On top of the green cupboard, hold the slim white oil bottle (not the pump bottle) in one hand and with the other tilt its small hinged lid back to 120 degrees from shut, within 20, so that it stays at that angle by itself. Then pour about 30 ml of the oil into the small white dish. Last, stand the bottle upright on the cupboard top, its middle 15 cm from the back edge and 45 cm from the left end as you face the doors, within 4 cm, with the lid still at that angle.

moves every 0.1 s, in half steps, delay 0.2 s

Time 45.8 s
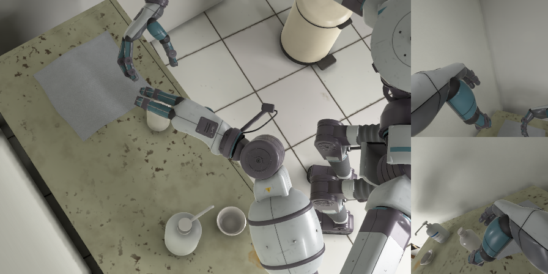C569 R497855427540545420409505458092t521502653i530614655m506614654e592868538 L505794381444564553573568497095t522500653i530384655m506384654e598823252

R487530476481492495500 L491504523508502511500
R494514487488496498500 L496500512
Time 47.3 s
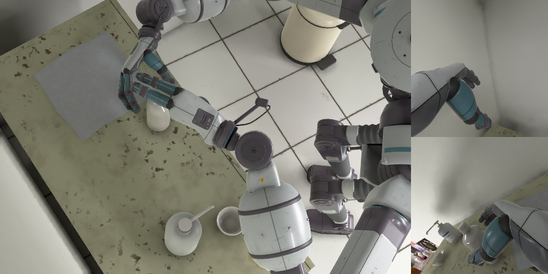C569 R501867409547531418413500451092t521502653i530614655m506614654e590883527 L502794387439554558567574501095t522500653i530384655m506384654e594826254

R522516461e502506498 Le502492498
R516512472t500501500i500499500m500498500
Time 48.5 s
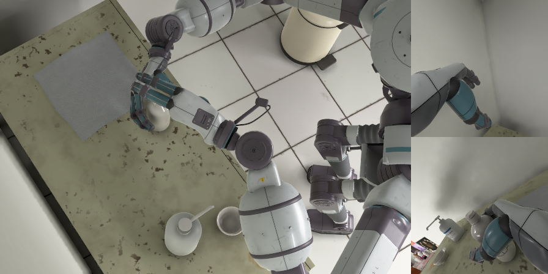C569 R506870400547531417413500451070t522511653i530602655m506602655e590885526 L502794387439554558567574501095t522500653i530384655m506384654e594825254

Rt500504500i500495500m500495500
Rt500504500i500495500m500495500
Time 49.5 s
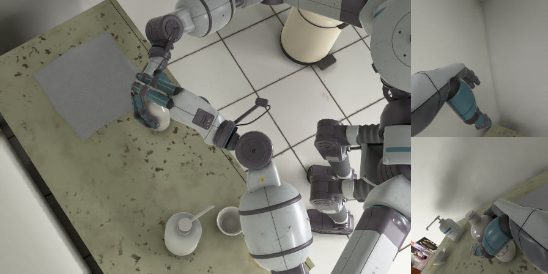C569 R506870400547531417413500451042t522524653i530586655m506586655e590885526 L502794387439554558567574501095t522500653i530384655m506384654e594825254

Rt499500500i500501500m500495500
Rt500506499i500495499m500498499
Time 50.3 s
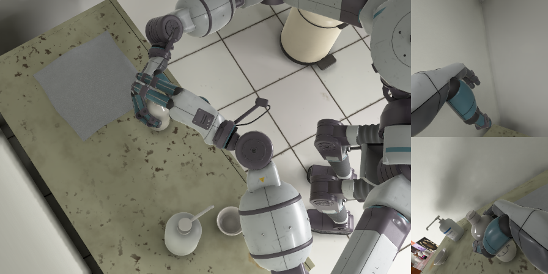C569 R506870400547531417413500451027t522532651i530579653m506581654e590885526 L502794387439554558567574501095t522500653i530384655m506384654e594825254

hold
R500498500
R500488500500502500500 L499502504
R500474500500504500500 L499504510500496500500
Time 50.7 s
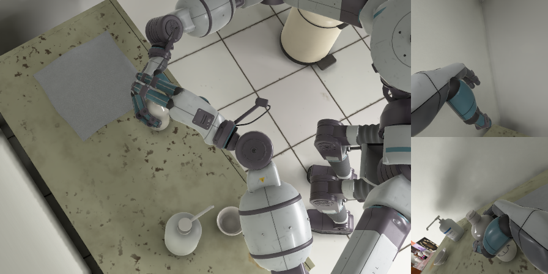C569 R506870400547531417413500451028t521532651i530579653m506581654e590885526 L502794387439554558567574501095t522500653i530384655m506384654e594825254

R497450506500510502500 L499508520500492500500
R494430511500518502500 L499512532500490500500
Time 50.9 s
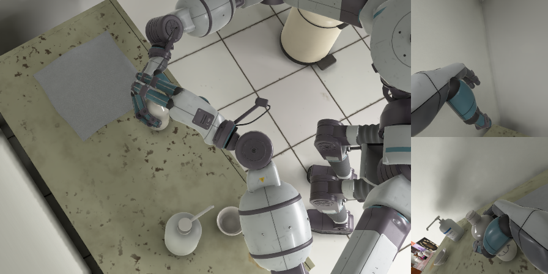C569 R506869400546531417413501451028t520532651i530579653m506581654e590884527 L502795387439554558567574501095t522500653i530384655m506384654e593826255

R489416521502526502500t505526494i499484496e505440547 L500516542498488500500
R486414524502532500500e508426554 L499520550498484500500
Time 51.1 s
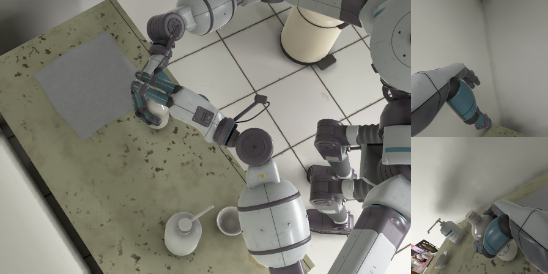C569 R505864400543531415411500455027t520532651i530579653m506580654e590881529 L502796389437554556567574504095t522500653i530384655m506384654e589826257

R484416528500536500500e512420554 L496522554500482500500
R482420528500536500500e513418550 L496522556500482500500
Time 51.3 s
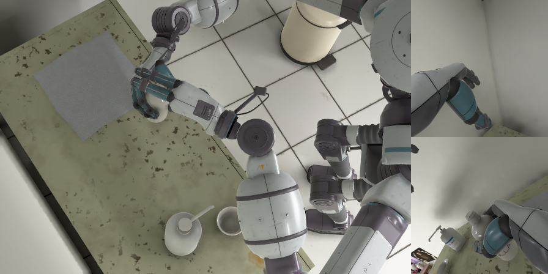C569 R504855402534531411407500464028t520532651i530580653m506580654e591873535 L502798394435555553567574506095t522500653i530384655m506384654e583826262

R484424526500534502500e510422542 L498520552498482500500
R487430522500530502500e509436532 L499520546498484500500
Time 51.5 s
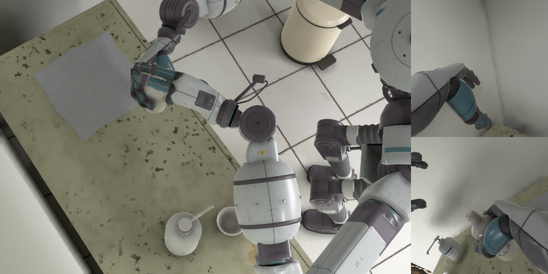C569 R501846405522531408403501477028t520532652i530580653m506580654e592865540 L501800399432554549566574511095t522500653i530384655m506384654e576826268

R489446517500524502500e505454519 L498516538500486500500
R492466511500516500500t506526493e502472510 L498512530500490500500
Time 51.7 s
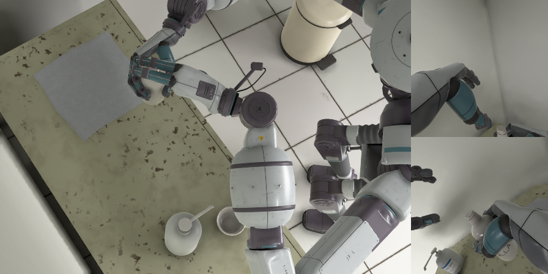C569 R499839407511531406401500488028t520532652i530580653m506580654e593858543 L501802404429555544566574515095t522500653i530384655m506384654e570825274

R495486503 L497508522498492500500
L498506514
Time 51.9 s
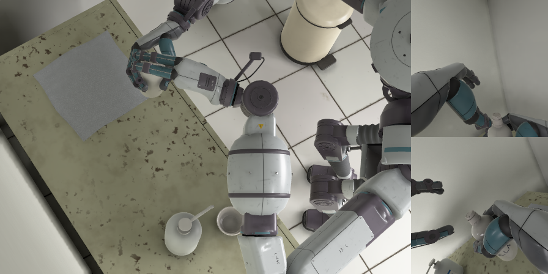C569 R498834409504531405400500496028t520532652i530580653m506580654e594855545 L501803408427554541565574518095t522500653i530384655m506384654e566825279

R500498500
hold
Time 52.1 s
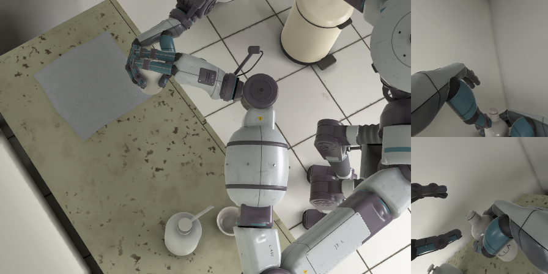C569 R497833409502530405400500498027t521532651i530580653m506580654e593855544 L500804410426555539565574519095t522500653i530384655m506384654e564825282

hold
R500498500502500500500
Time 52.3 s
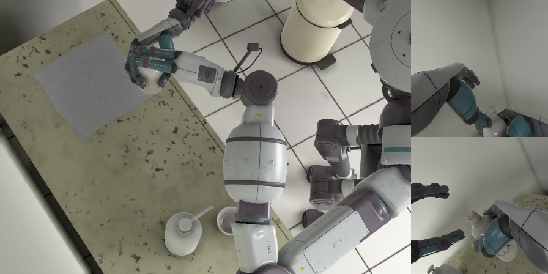C569 R497833409502530405400500498027t522532651i530580653m506580654e594855545 L500805410426555539565574519095t522500653i530384655m506384654e564825282

hold
L500500502
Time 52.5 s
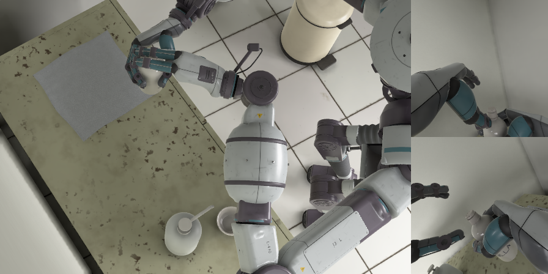C569 R497833409502530405400500498027t522532651i530580653m506580654e593855545 L500805410426555539565574519095t522500653i530384655m506384654e564825282

L497500508
L492500513
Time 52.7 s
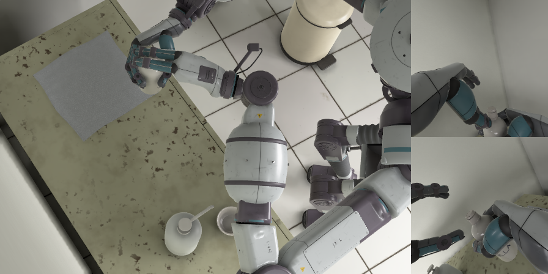C569 R497833409502531405400500498027t522532651i530580653m506580654e593855545 L500805410426555539565574519095t522500653i530384655m506384654e563825282

L483502522
L478502527e482494526
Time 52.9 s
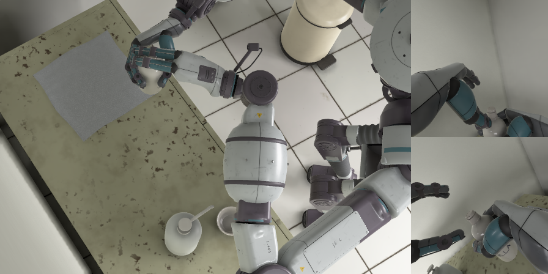C569 R497833409502531405400500498027t522532651i530580653m506580654e593855545 L500805411426555539565574519095t522500653i530384655m506384654e563825283

L477502521
L478500509
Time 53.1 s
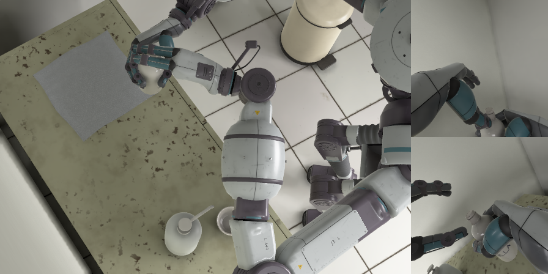C569 R497833409502531405400500498027t522532651i530580653m506580654e593855544 L498805414426555539565574519095t522500653i530384655m506384654e561825286

L484500502
L488498498
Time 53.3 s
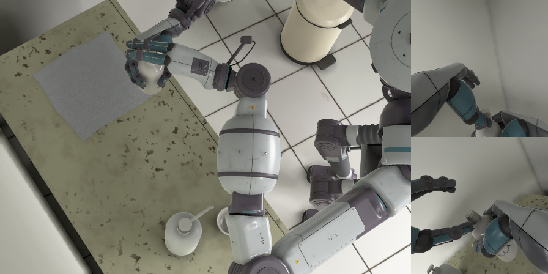C569 R497833409502531405400500498027t522532651i530580653m506580654e593855544 L495805416426555538565574519095t522500653i530384655m506384654e560825287

L492496499t499498500
L494494499
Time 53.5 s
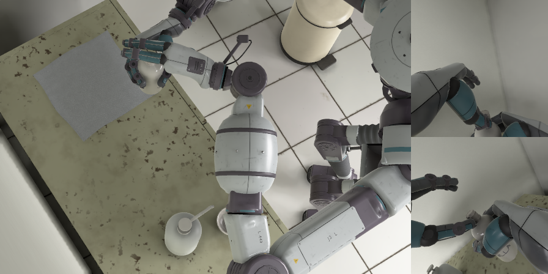C569 R497833409502531405400500498027t522532651i530580653m506580654e593855544 L494805416426555539565574519097t522502653i530384655m506384654e560825287

L498490500t499495500
L498486500
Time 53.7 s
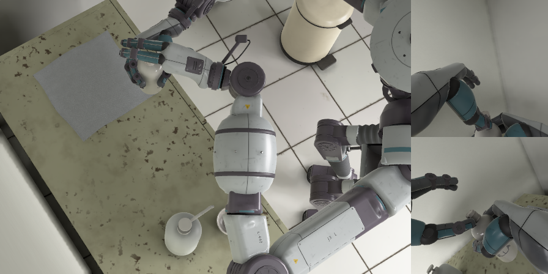C569 R497833409503531405400501498027t523532651i530580653m506580653e593855544 L493804416426555539565574519099t522503653i530384655m506384654e560825287

Rt502525493m501491496 L498484498t500493501
L498486498t500493501
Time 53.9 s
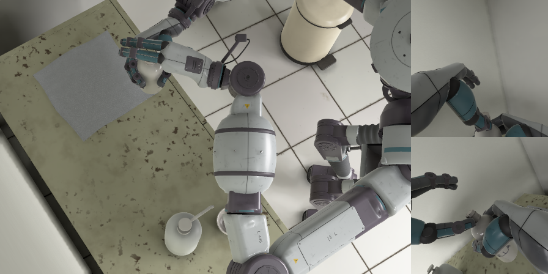C569 R497833409503531405400501498027t523532651i530580653m506580653e593855544 L493804416426555539565574519099t521503653i530384655m506384654e559824288

L500490498t500492501
Lt499492501
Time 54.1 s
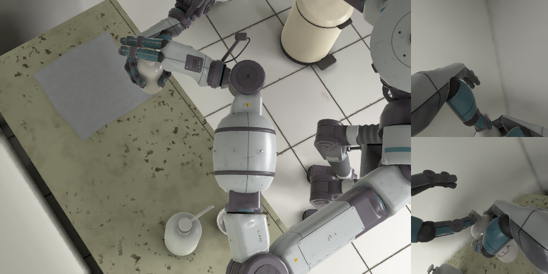C569 R497832409503531405400501498027t524533651i530580653m506579653e593854544 L493802416426555539565574519099t521503652i530384655m506384654e559824288

hold
hold
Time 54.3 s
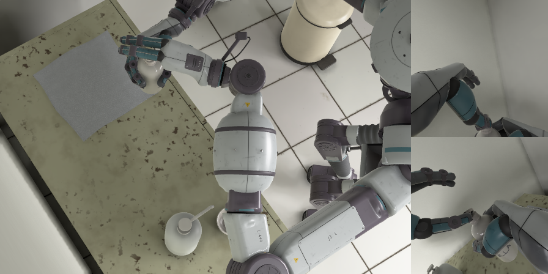C569 R497833409503531405400501498027t522533651i530580653m506579653e593854544 L493802416426555539565574519095t522500653i530384655m506384654e559824288

L502498498
L504498501
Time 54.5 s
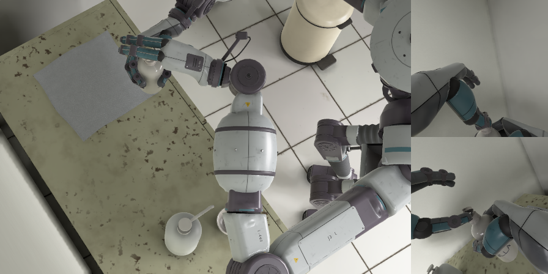C569 R497833409503531405400501498027t522533651i530580653m506579653e593854544 L493802416426555539565574519095t522499653i530384655m506384654e559824288

L506496501
L508492501
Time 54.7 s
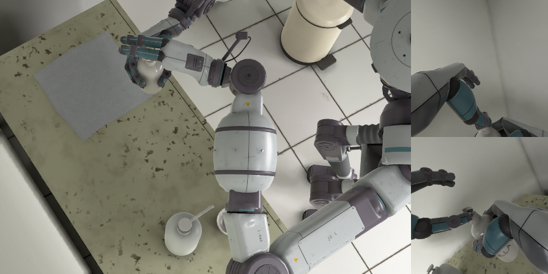C569 R497833409503531405400501498027t522533651i530580653m506579653e593854544 L493801416426555539565574519094t522498653i530384655m506384654e559824288

L502488500t499498500e502486498
L496488499t499501500e502486500
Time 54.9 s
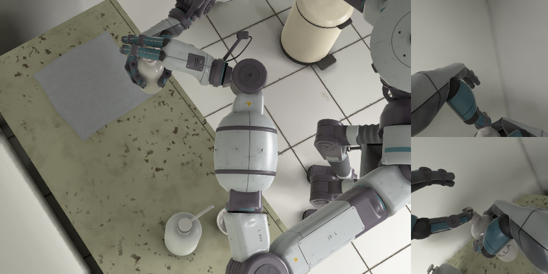C569 R497833409502531405400501498027t522533651i530580653m506579653e593855544 L494801416426555539565574519092t521496654i530384655m506384654e559823288

L488488496t500504500
L484490496
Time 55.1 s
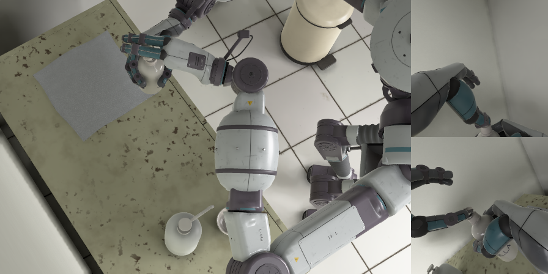C569 R497833409502531405400500498027t521533651i530580653m506579653e593854544 L494799416426555539565574519091t521496654i530384655m506384654e559822288

L479492495
L479494495
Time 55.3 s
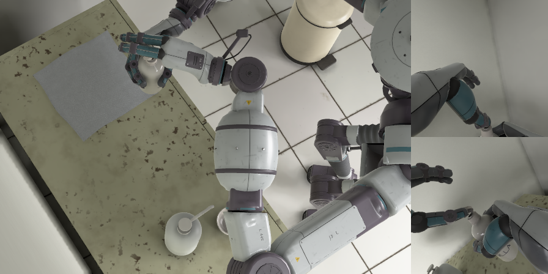C569 R497833409502531405400500498027t521533651i530580653m506579653e593855544 L492798415426555539565574519094t521499654i530384655m506384654e559822288

L479496495
L481496495
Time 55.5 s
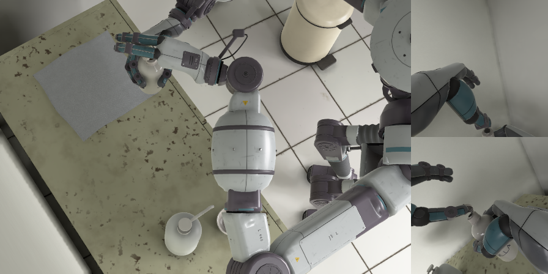C569 R497833409502531405400500498027t521533651i530580653m506579653e593855544 L490798415426555539565574519095t521499654i530384655m506384654e559822288

L481498495
L484500496
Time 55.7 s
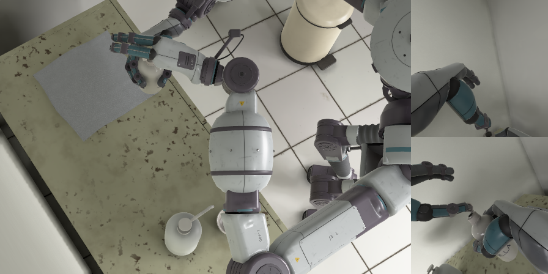C569 R497833409502531405400500498027t521533651i530580653m506579653e593855544 L487797414426555539565574519095t521499654i530384655m506384654e559822288

L488500496
L492500497
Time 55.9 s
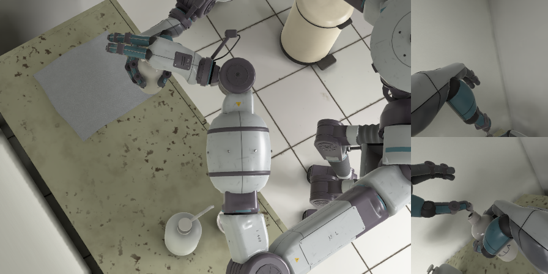C569 R497833409502531405400500498027t521533651i530580653m506579653e593855544 L486797414426555539565574519095t521499654i530384655m506384654e559823288

L502496498
L510494499e502492498
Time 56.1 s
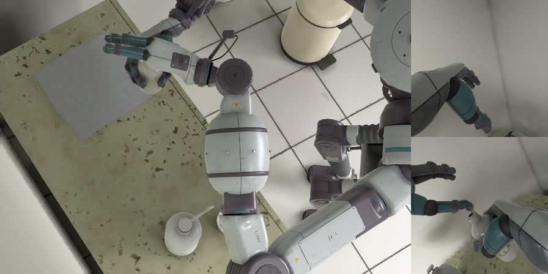C569 R497833409502531405400500498027t521533651i530580653m506579653e593855544 L485797414426555539565574519095t521499654i530384655m506384654e559823288

L525488498e507484491
R502498500 L538484491
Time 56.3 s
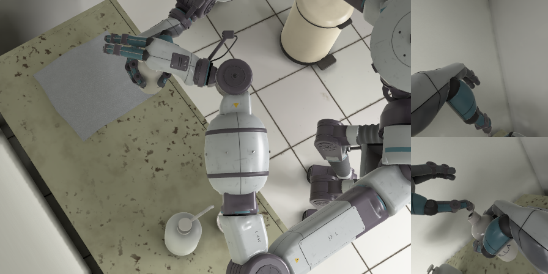C569 R497833409502531405400500498027t521533651i530580653m506579653e593855544 L485797414426555539565574519095t521499654i530384655m506384654e560822287

L554482480
L559488472
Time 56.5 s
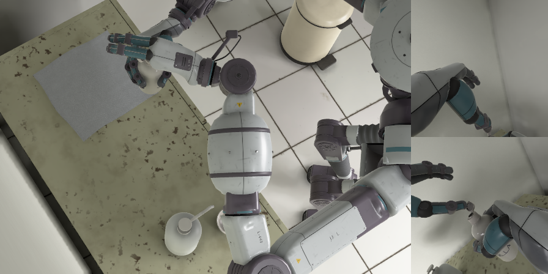C569 R497833409502531405400500498027t521533651i530580653m506579653e594854544 L489795413426555539564574519095t521499654i530384655m506384654e561821286

L546494474
L529496484500500500500e515492482
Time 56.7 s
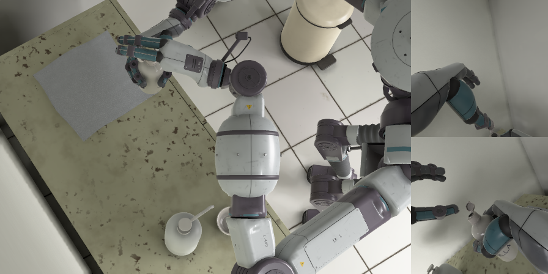C569 R497833409502531405400500498027t521533651i530580653m506579653e594854545 L495794410426555539564574519095t521499654i530384655m506384654e563821283

L513498494
Rt504524494
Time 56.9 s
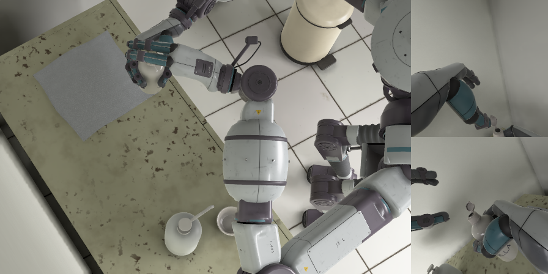C569 R497833409502531405400500498027t521533651i530580653m506579653e594855545 L499793408426554539564574519095t521499654i530384655m506384654e565820281

hold
hold
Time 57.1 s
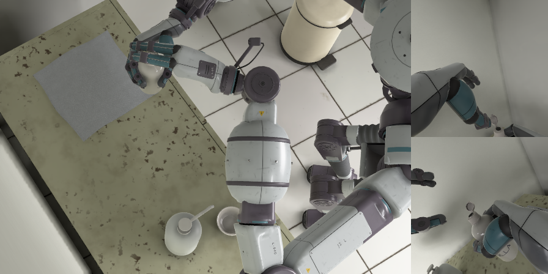C569 R497833409502531405400500498027t521533651i530580653m506579653e593855545 L499793408426555539564574519095t521499654i530384655m506384654e565820281

R512504488506502501500 L505484479t501503500i500497500m500497500
R524512473510504501500 L511468455t501507500i500494500m500493500
